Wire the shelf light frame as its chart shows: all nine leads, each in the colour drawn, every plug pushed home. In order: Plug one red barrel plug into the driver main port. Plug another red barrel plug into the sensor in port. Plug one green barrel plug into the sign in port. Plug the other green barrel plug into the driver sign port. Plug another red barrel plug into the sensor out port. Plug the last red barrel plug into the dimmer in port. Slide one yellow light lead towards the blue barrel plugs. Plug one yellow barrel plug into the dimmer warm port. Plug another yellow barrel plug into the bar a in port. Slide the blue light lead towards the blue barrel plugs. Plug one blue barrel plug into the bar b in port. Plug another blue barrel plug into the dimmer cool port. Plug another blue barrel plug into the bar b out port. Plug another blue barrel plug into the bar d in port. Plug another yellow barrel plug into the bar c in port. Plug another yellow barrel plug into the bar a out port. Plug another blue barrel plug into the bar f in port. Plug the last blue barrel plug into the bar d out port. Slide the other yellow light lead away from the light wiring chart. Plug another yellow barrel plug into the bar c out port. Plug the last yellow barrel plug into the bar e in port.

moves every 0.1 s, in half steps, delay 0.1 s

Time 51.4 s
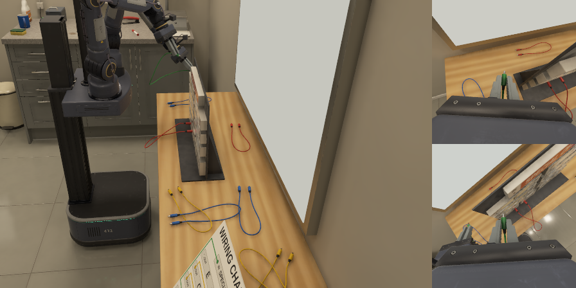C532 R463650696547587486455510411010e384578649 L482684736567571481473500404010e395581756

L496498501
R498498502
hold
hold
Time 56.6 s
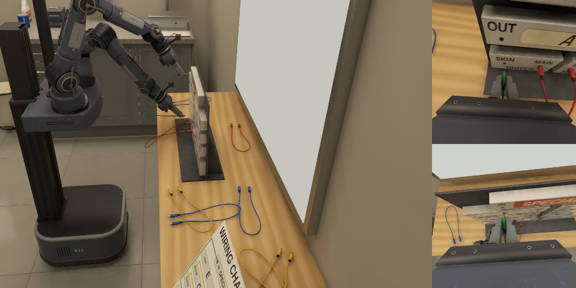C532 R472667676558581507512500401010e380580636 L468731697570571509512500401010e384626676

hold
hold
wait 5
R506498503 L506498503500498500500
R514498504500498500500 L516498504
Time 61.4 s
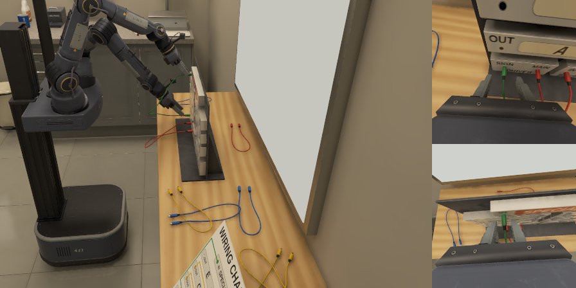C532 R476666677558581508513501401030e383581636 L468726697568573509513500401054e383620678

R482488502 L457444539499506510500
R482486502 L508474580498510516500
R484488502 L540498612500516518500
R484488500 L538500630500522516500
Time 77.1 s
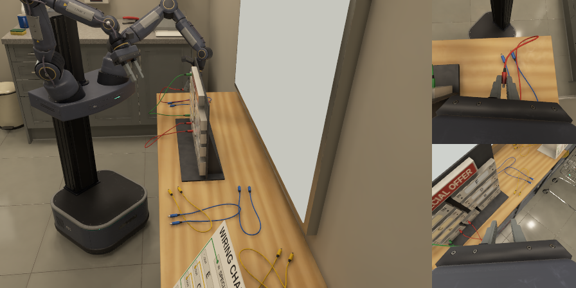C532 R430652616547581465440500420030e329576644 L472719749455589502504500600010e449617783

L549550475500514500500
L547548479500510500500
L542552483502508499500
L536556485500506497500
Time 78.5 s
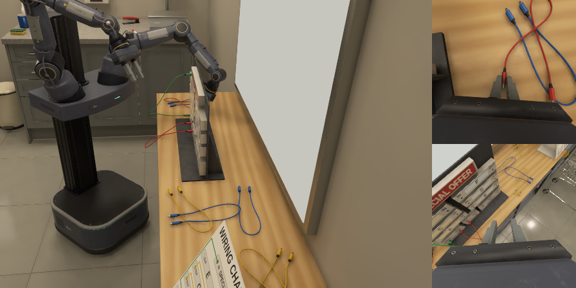C532 R430652616547581465440500420030e329576644 L490743741456589508518500598010e464643771

hold
hold
hold
hold
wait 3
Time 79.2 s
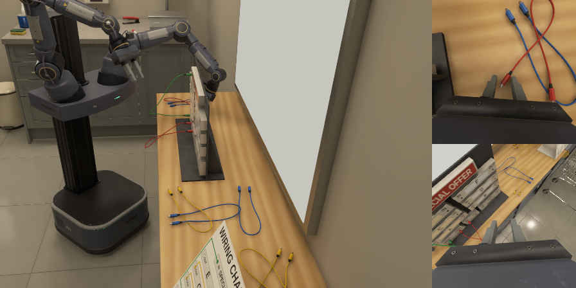C532 R430652616547581465440500420030e329576644 L490743741456589508518500598030e464643771

hold
L497486500
R497500502501500502500 L497464500
R498502504 L490442497500494500500
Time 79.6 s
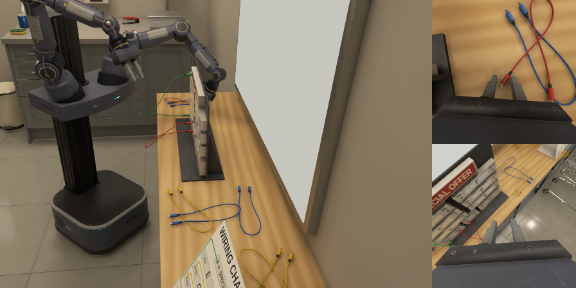C532 R430652616547581465440500420030e329576644 L490741741456589508518500598030e464642772

R499504506 L475428491500480503500
R498504507 L459436486501462504500
R498504507503502500500 L445458481500448507500
R500504507 L437478478499442508500
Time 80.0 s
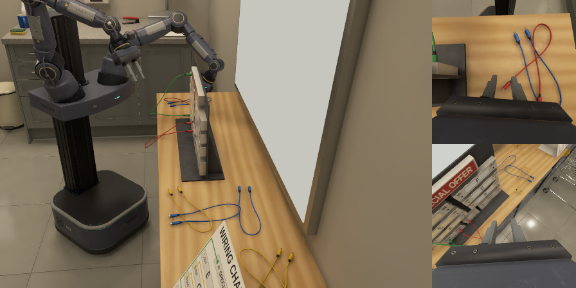C532 R430653617546582466440500420030e330576644 L484728739453588500498500600030e459631775

R500506507 L436486476498440507500
R499506508501500502500 L436486476498438507500
R499506508 L436484476498436507500e457464543
R500504507503500500500 L439484476496438505500
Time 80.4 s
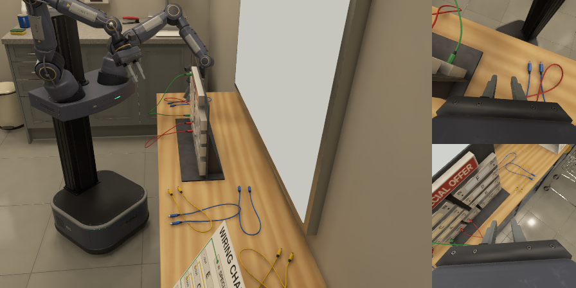C532 R431654619545583467439501421030e332576644 L470725734454586477455500589030e452623783

R499504506 L437486478495440504500
R498504504503502500500 L439486479494440505500
R498502504 L443486481494444505500
R498500504 L452488484495454504500
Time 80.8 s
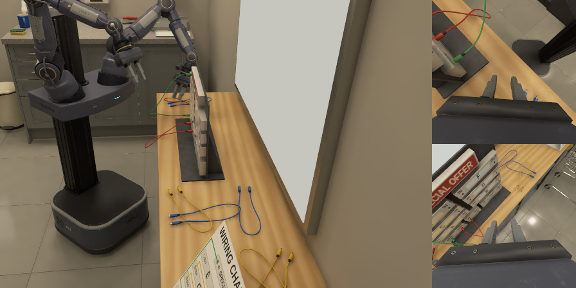C532 R431656620544584468439502421030e333577644 L458722729466583456420500561030e442615790

R497500502 L465492487497468502500
R498502501 L480494493498482501500
hold
R497498500 L497498500
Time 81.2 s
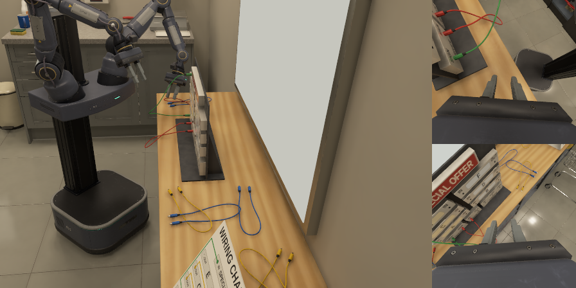C532 R432656621544584468439502421030e333577645 L452721727475582448409499542030e436610793

hold
hold
B500501504
B501503516
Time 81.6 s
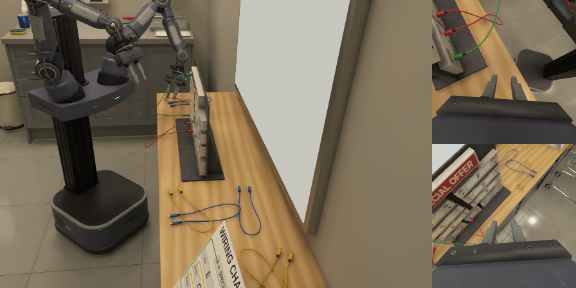C532 R432656621544584468439502421030e333577645 L452721727475582448409500542030e436610793

B502507534
B503510550
B503512560
B503513566
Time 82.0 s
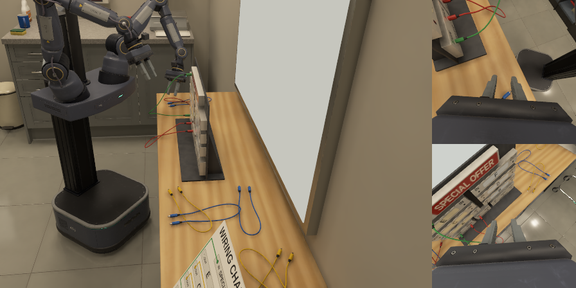C532 R444656634548584473448502415030e342577646 L452721741481582446405500532030e431610803

B503513565
B503511560
B502509549
B501506532
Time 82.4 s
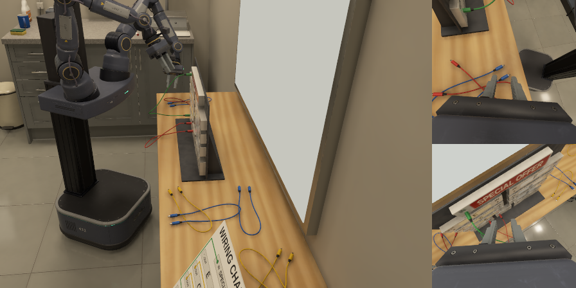C532 R461656657552584482464502407030e358577650 L450721764491582443401500514030e416610821

B501503515
hold
hold
hold
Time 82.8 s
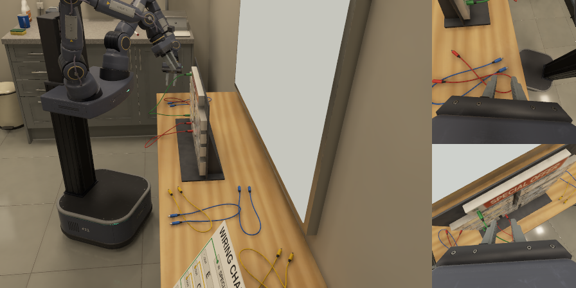C532 R464656662552584484468502405030e364577652 L448721769494582443401500510030e411610826

hold
R493504523501498502500 L523500494500488500500
R487512549501498504500 L551502487500476500500
R481526582502496506500 L573506484497460499500
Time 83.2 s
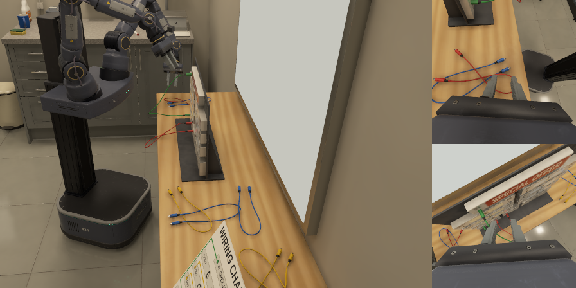C532 R463656666552584485469502405030e364577653 L452721768497582443400500505030e412611826

R480542606503496508500 L583508483496446499500
R483558613505498509500 L580506488495438497500
R487574606506500511500 L571506493495436497500
R492590595508502510500 L564506496494434496500
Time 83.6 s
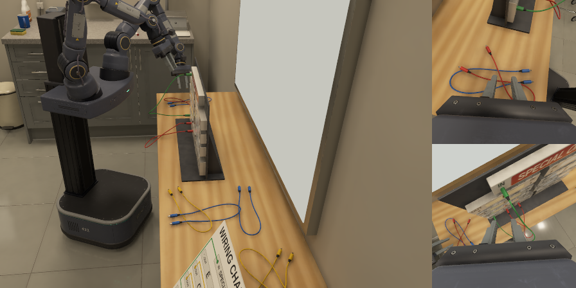C532 R460667687547587488470502405030e370577661 L469723766520580444406500466030e417614826

R499604587509504509500 L558508496494434494500
R505610572511508507500 L552506498494434494500
R511618564511510507500 L549506501494434494500
R512616555511508507500 L547506501496436493500
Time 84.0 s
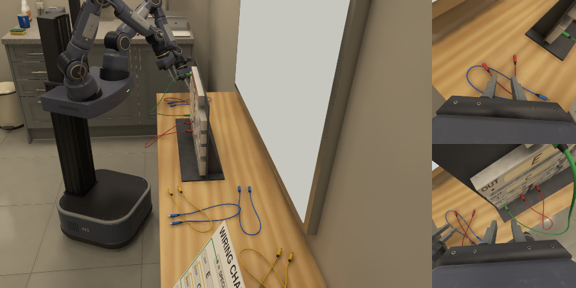C532 R461690705540591491465506406030e385583678 L482725765547577457433500426030e419619828

R513618553511508507500 L546506499496436493500e534552506
R514612550511508507500 L542506501497440492500e538556500
R511604547510508505500 L539504502499444492500
R508580535508506504500 L528502501499458492500
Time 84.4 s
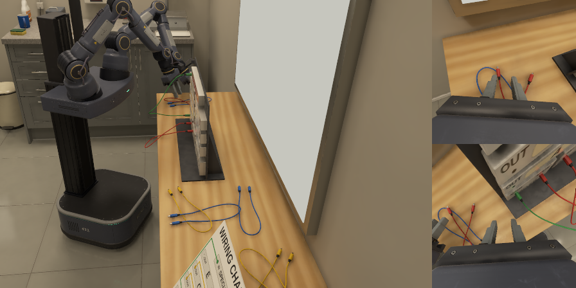C532 R464715717534594495459510409030e401596693 L492727766566573481472500404030e426629828

R506552523505504503500 L519500500500472494500
R501520510 L507500502501486497500
R498504501 L502498499
hold
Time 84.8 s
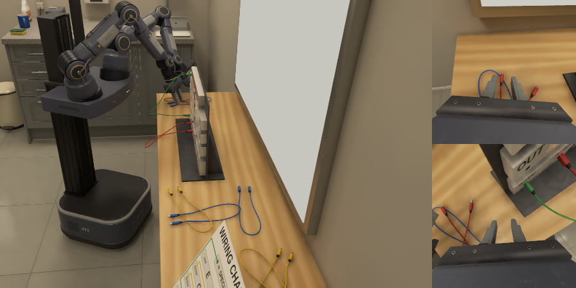C532 R465725721532595497456512411030e407605699 L495727766570571493490500400030e432635826

hold
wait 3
L496496501
hold
hold
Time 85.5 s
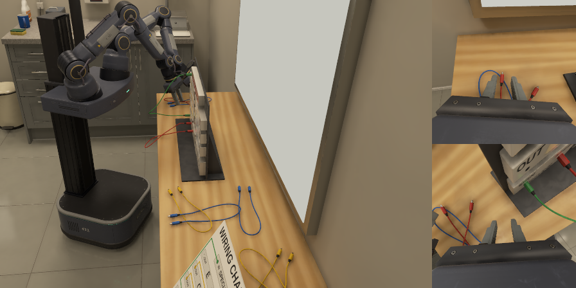C532 R465724721533595497457512411030e407605699 L496727766570571493490500400030e432635826

hold
L504512501
L511528501
L513538502500502500500
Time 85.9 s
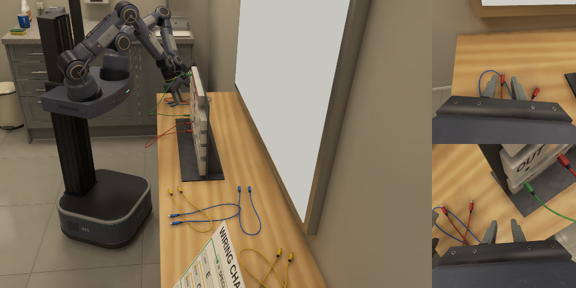C532 R465724721533594497457512411030e407605699 L496728767570571493490500400030e433636826

L515540501e507546508
L511536501e506544506
L508526499
L504520499
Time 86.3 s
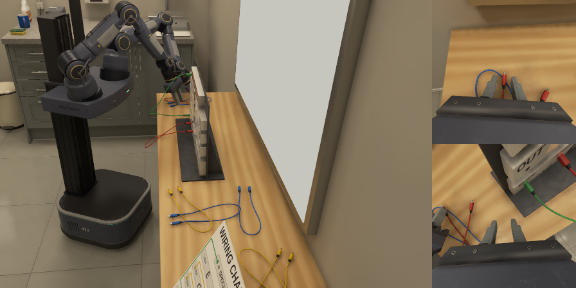C532 R465724721533595497457512411030e407605699 L500737767570571492489500401030e435645827

R497500499 L504518499
hold
hold
L498498501
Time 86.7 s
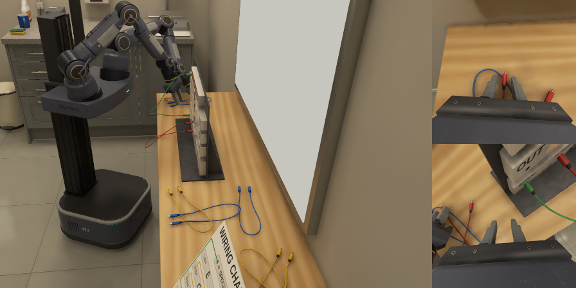C532 R465725721533595497457512411030e407605699 L501741767570571492489500401030e436648826

L498498501500500500470
hold
L497498499
hold
hold
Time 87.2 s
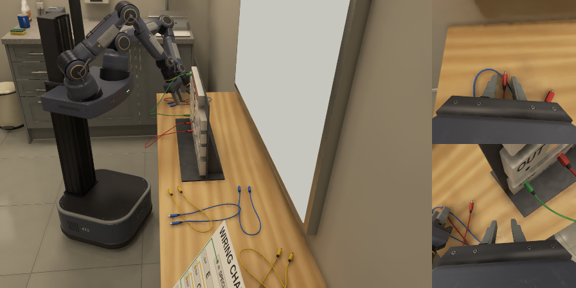C532 R465725721533595497457512411030e407605699 L501741767570571492489500401024e436648826

hold
hold
hold
R504500505499498498500 L497490503
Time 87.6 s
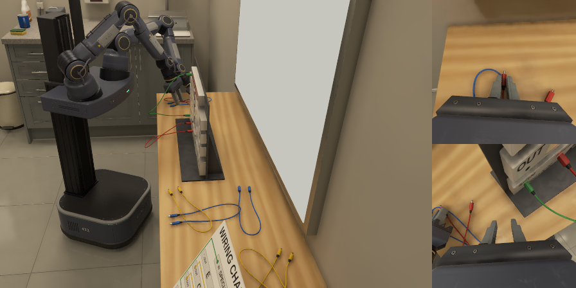C532 R465725721533595497457512411030e407605699 L500741767570571492489500401010e436648826

R515500518496494495500 L494474508500502500500
R530502539489488491500 L491464518496506501500
R543506560483480487500 L487460530495514504500
R553508571482476483500 L484462546492522507500
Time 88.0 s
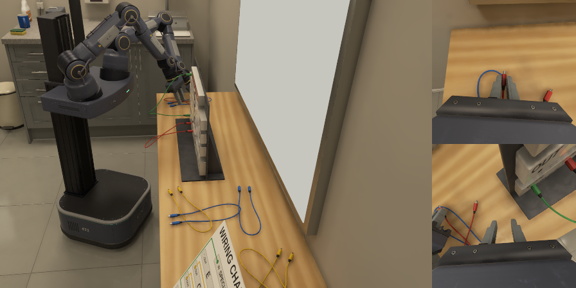C532 R469725725536593495461510408030e407608703 L500736769570571491487499401010e433643828

R552508569484476482500 L478468556489528510500
R545506559486480484500 L478474554489528510500
R532504540492486488500 L482482540492522507500
R517500520496490493500 L490490522497514503500
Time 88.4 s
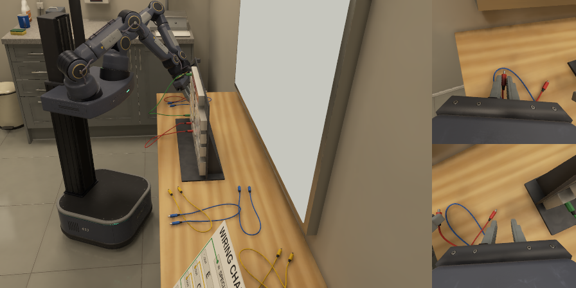C532 R479727740548587490477502403030e406619716 L496730780562574473470491405010e421629832

L494494508
R499498503
L497498499
hold
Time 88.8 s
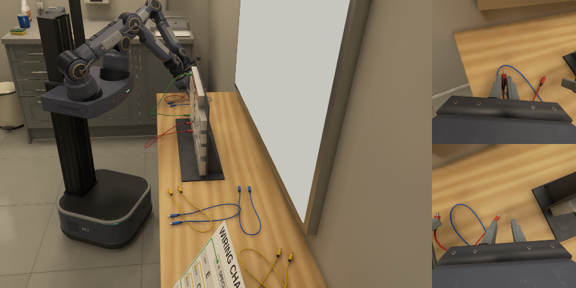C532 R482727743550586491482500402030e406621718 L495729783559574469464489407010e418627833

hold
hold
R499498496
R498498494 L498498494 B499502500
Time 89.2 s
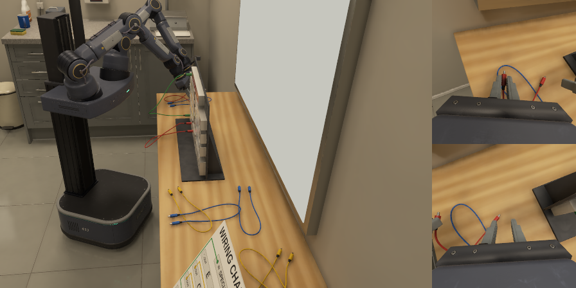C532 R482727743550586491482500402030e406621718 L495729783559574469464489407010e418627833

R499498490 L499498490 B499503500
R498498488 L499498490 B498505500
R499498484 L499498485 B497506501
R500498481 L500498481 B496508500
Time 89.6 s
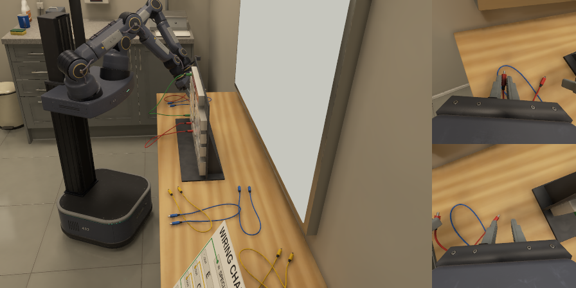C532 R482728743550586491482500402030e406621719 L495729783559574469465489407010e419627834

R501498478 L499498477 B496510500
R501498477 L500498475 B495511500
R500498475 L502498474 B495511500
R501498470e509494482 L501496470 B494513500
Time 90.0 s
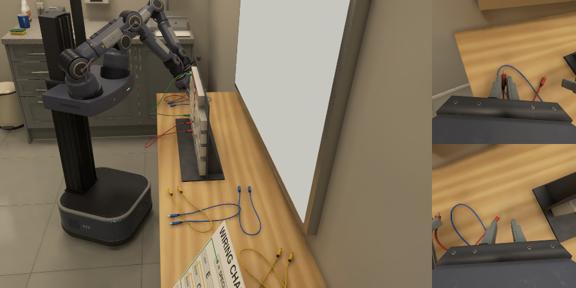C532 R482727743550586491482500402030e406619721 L495729783559574469465489407010e421627836

R502498468 L500498468 B494514500
R501498470 L500498468 B494514500
R499498466 L501498466 B493515500
R501500464 L501498466e520508489 B493515500
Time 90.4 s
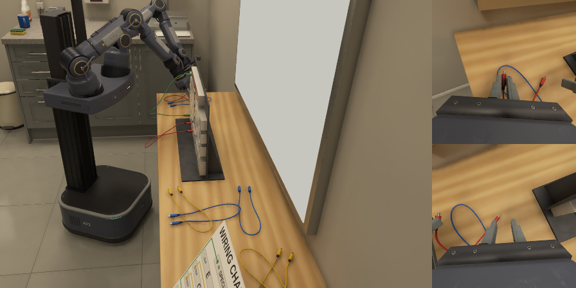C532 R482727743550586491482500402030e407618724 L495729783559574469465489407010e424627840

R501498466 L501498466 B493515500
R502498468 L502498468 B493515501
R501498466 L501498466 B493515500
R500498468 L500498468 B494515500
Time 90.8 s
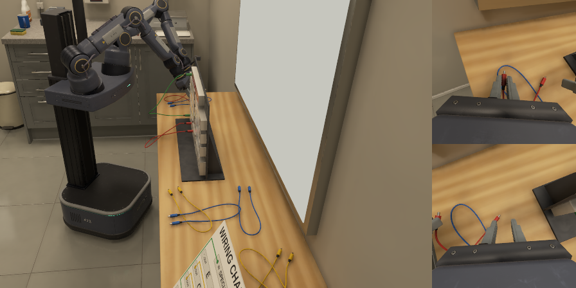C532 R482727743550586491482500402030e407616729 L495729783559574469465489407010e427629844

R502498468 L500498468 B494514500
R503498470 L501498472 B494513500
R500498475 L500496475 B495511500
R498498475 L500496475500500500500 B495511500
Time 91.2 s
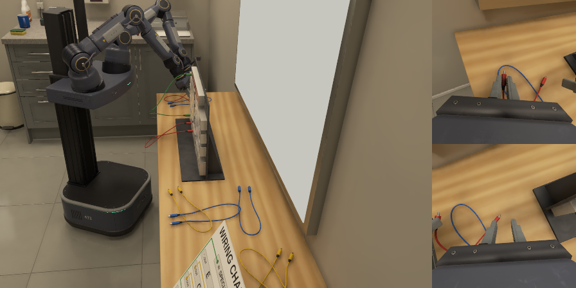C532 R482727743550586491482500402030e407615732 L495729783559574469465489407010e430629848

R499500479 L499498479 B496509500
R501498483 L499498484 B497508500
R499498485 L499498485 B497506500
R499498490 L501498489 B498505500
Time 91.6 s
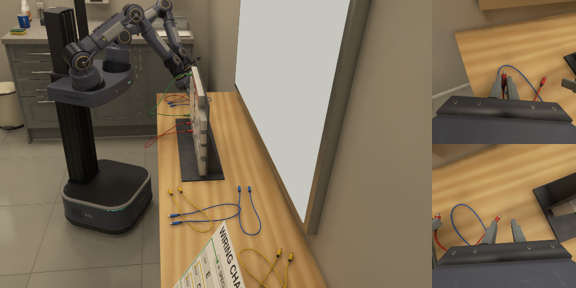C532 R482727743550586491482500402030e407614735 L495729783559575469465489407010e433629849

R497498492 L498498494 B499503500
R499498496
hold
hold
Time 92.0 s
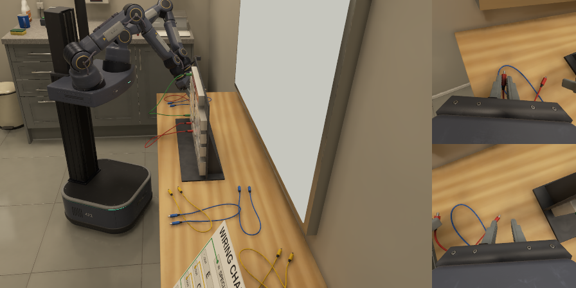C532 R482727743550586491482500402030e407614736 L495729784559575469465489407010e434630850

R497498499
R498498501500504500500 L503498501
R497498505499514498500 L510496505498502501500
R498500513499526496500 L521492512496504501500
R498500520499538496500 L532488519492508503500
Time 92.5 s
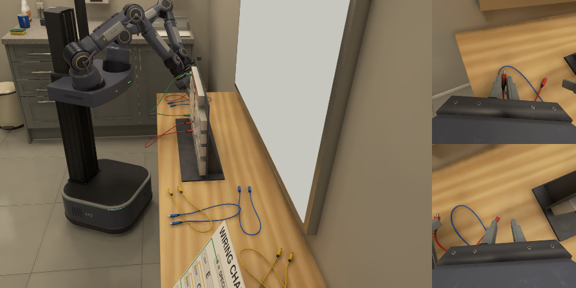C532 R482727744550586489477500403030e407615737 L496729784559575468464488407010e433629850

R501498523499548496500 L541486522492510503500
R500498525498554494500 L551484527491510505500
R498500526496554495500 L551484527491510505500
R497498524496552495500 L544484524492508503500
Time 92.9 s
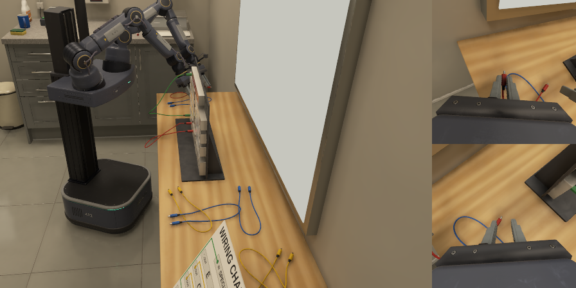C532 R483727748547584474451500413030e404621747 L503727788555574461460483410010e433626848

R498498520497542497500 L531488517494506502500
R498498513497528499500 L521492512496504501500
R498498507499516498500 L511494507498502501500
R499498503499508498500
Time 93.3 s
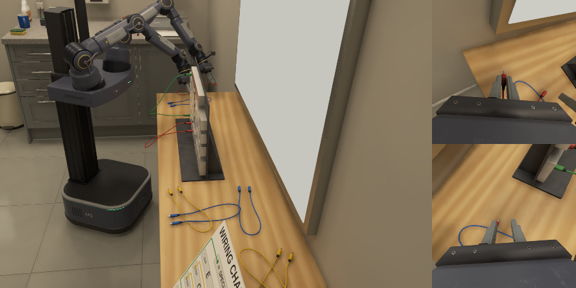C532 R483728753537582457425500434030e405631753 L512724793551573454455477414010e435624845

hold
L497498499
hold
hold
R497498497
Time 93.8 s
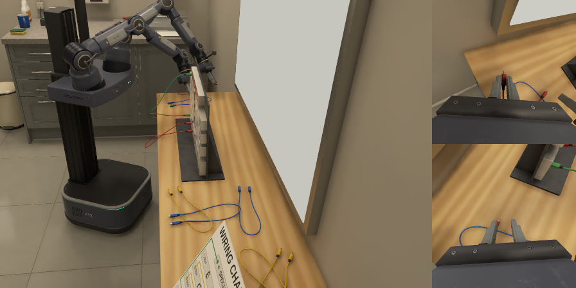C532 R483728754535582455421500439030e405632753 L513724794550573454455477414010e435624845

R498498494 L498498494 B499502500
R499498490 L499498490 B498504500
R500498487 L500498487 B497506500
R499498484 L499498484 B497507500
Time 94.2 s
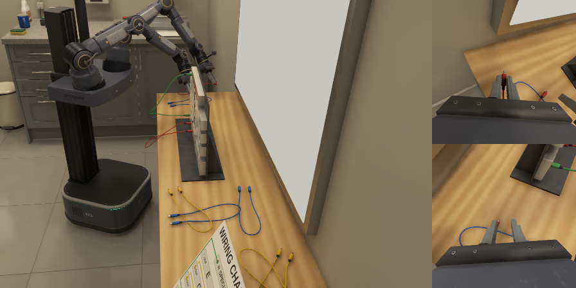C532 R483728754535582455421500439030e405632754 L513724794550573454455477414010e436624845

R499498477 L499498479 B496509500
R500498475 L500498475 B495511500
R501498472 L501498472 B495513500
R501498472 L501498470 B494513500
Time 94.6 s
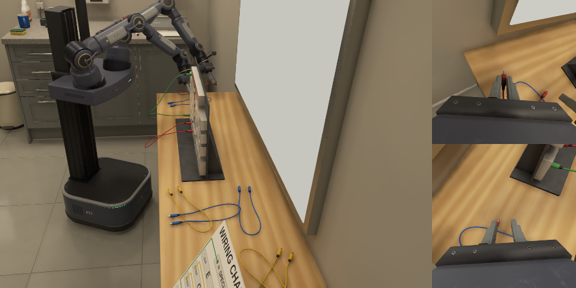C532 R483728753536582455421500438030e405630756 L513724794550573454455477414010e437624847

R501500470 L501498470 B494514500
R500500468 L499496466500502500500 B494514500
R500498468 L501498470 B494514500
R502498468 L503498470 B493514500
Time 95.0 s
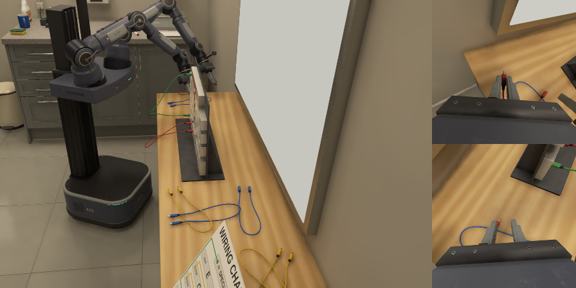C532 R483728754535582455421500438030e405629761 L514724794550573453454476414010e439624850

R500496468 L501496470 B493515500
R499498471 L501496470 B494514501
R501498472 L501498470 B495513501
R500498475 L500498475 B495511500
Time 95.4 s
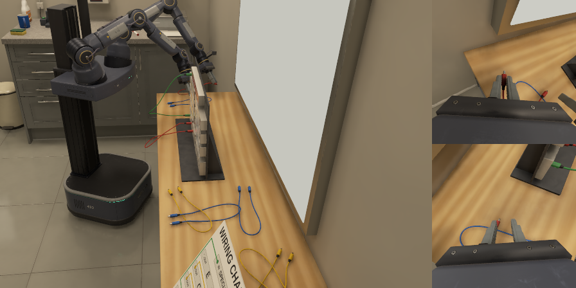C532 R483728754536582455421500438030e406627765 L514724795550573453454476414010e440624853

R501498477 L499498479 B495510500
R500498481 L498498482 B496508500
R498498488 L498498488 B497506500
R498500488 L500498487 B498505500
